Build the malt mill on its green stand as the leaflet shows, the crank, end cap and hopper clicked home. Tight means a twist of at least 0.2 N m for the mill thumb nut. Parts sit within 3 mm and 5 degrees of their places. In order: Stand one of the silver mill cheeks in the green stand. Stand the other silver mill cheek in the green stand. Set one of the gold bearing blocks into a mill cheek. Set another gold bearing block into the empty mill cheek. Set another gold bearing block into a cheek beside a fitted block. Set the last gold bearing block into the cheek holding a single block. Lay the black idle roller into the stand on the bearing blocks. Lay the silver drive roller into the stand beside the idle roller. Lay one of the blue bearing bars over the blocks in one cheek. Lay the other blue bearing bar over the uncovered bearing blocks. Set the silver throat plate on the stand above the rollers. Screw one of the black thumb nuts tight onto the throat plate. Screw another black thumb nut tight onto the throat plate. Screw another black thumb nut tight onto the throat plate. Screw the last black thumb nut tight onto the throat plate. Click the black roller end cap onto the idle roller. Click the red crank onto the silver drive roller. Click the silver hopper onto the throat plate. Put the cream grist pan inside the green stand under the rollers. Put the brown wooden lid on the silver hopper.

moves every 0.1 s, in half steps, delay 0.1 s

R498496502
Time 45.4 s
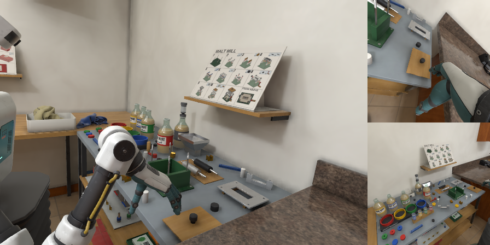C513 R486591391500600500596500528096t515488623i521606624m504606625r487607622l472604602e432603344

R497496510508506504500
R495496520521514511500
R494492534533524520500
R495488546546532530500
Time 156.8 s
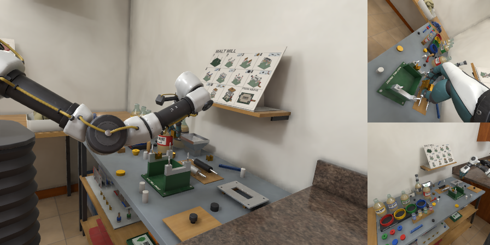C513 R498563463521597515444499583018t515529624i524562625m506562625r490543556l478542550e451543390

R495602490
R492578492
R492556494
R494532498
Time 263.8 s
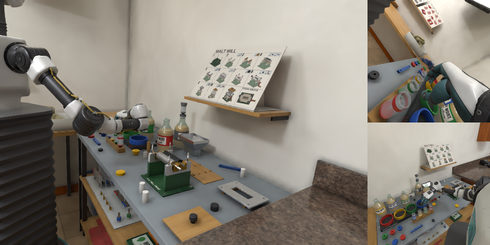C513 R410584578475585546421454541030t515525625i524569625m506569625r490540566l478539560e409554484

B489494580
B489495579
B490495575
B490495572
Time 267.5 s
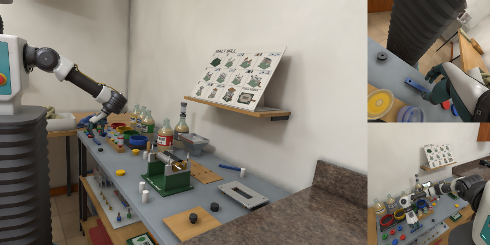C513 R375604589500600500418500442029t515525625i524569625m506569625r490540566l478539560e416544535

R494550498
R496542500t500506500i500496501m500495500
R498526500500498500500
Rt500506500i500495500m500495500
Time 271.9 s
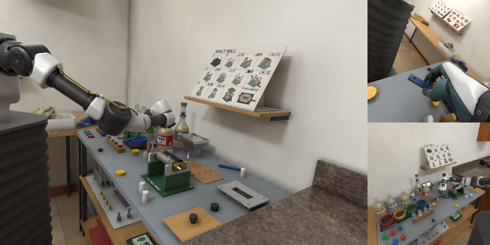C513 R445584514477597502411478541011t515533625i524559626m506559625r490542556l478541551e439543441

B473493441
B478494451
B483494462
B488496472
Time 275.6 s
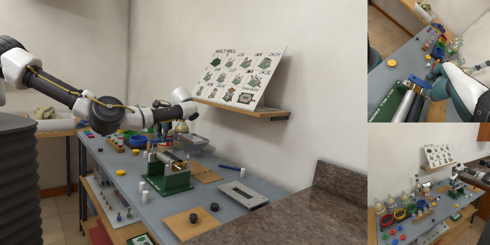C513 R481573493499600500444499583011t516533625i524559626m506559625r490543556l478542551e441536425

hold
R498500498
R500502498500500498500
R498504498
R498504498
R496504500
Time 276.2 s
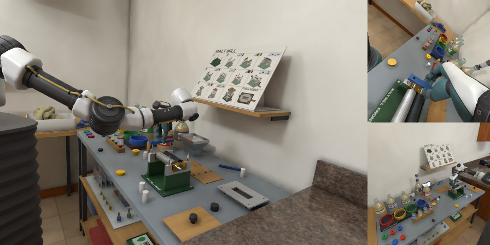C513 R481574492500600500444500583011t516533625i524559626m506559625r490543556l478542551e441536424

R496506500
R496506500
R498508498
R498506498
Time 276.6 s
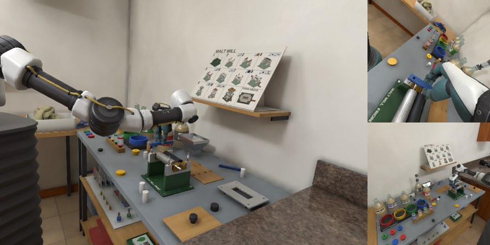C513 R481576493500600500444500583011t516533625i524559626m506559625r490543556l478542551e441537425

R498508498
R496506498
R496508500
R496506500
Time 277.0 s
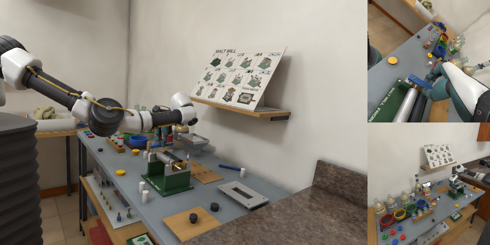C513 R481578492500600500444500583011t516533625i524559626m506559625r490543556l478542551e440538425

R498508500
R498508498
R496508498
R496508498
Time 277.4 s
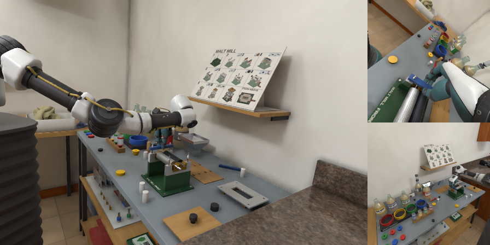C513 R481580492500600500444500583011t516533625i524559626m506559625r490543556l478542551e440539425

R496508500
R496508500
R496508498
R498508498
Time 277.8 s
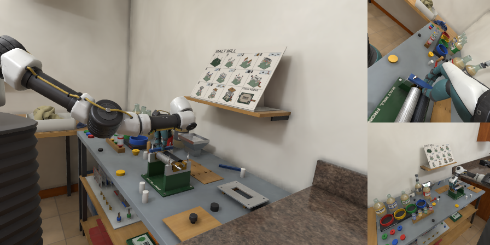C513 R481582493500600500444500583011t516533625i524559626m506559625r490543556l478542551e439539425

R498506498
R498502500
hold
hold
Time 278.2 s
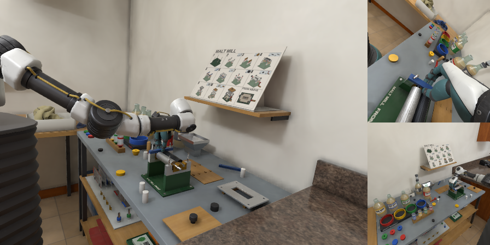C513 R481584492500600500444500583011t516533625i524559626m506559625r490543556l478542551e439540425

hold
R498496500
hold
hold
hold
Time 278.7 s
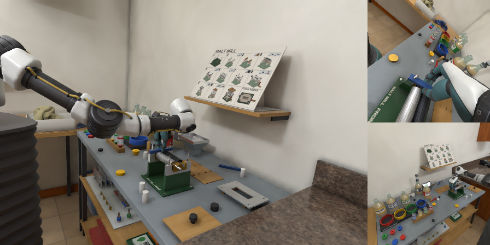C513 R481584492500600500444500583011t516533625i524559626m506559625r490543556l478542551e439540425

hold
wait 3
R496498500t502520493i499491497m499492497
R496500498500498500500t501508498i499496499m500497499
Rt500499500i500501500m500501500
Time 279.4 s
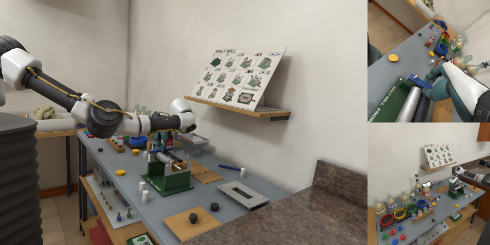C513 R481584493500600500444500583011t516533625i524559626m506559625r490543556l478542551e439540425

R498496500500500500500t500497500i499503500m500503500
R498476500t500495500i500504500m500504500
R496454498498502498500t499492499i500507499m500508499r500499502l501498502
R486444497490504495500t499495500m500505500r500498506l500499503
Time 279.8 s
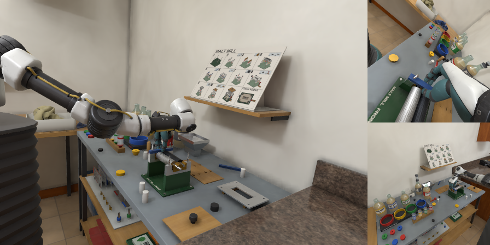C513 R481583493500600500443500582017t516530625i524562626m506562626r490543556l478542551e439539425

R472450498479508489500t499498500i500503500r500499505l501498506
R460456496471514482500r500499503l500499504
R454458495469520476500r500500502
R452462495473522475500r500500502l500500502
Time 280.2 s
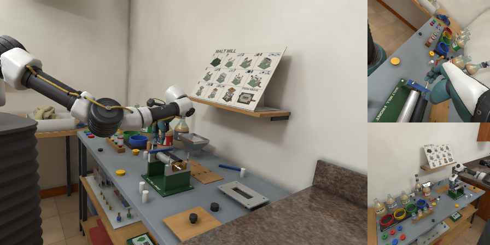C513 R478573492507599488448514584026t515526625i524567626m506567625r490541561l478540556e440537422

R456466494479522475500r500500503
R466472494485520479500
R474480495491514484500r500500502l501500501
R484488499496508492500
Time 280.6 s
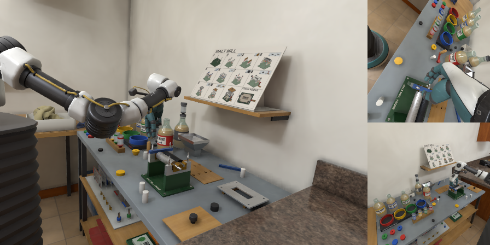C513 R470567490520593470465535587026t515526625i524567626m506567625r490541564l478540558e441537419

Rr500499501
R496496500r500499501l500499501
hold
hold
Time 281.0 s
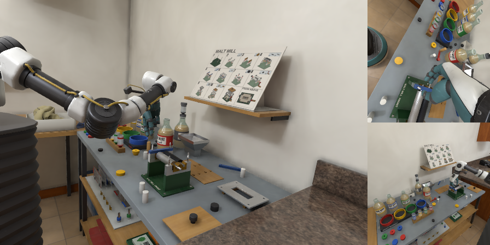C513 R468566490522592468469538587026t515526625i524567626m506567625r490540566l479539559e440537418

B500499501
B499495503
B499488505
B499482508
B498476511
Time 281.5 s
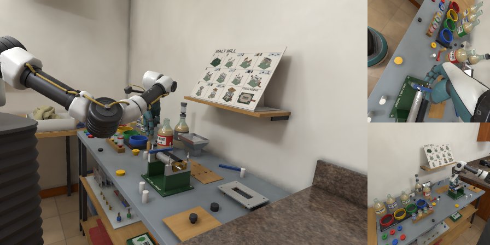C513 R469566490522592468469538587026t515526625i524567626m506567625r490540566l479539560e443537418

B497471514
B497466517
B497462519
B497459520
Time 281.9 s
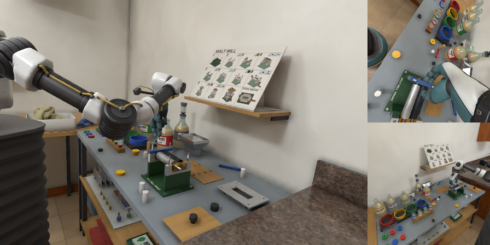C513 R478566489523592469465538586026t515526625i524567626m506567625r490540566l479539560e454537417

B497457521
B497455522
B497454522
B496454522
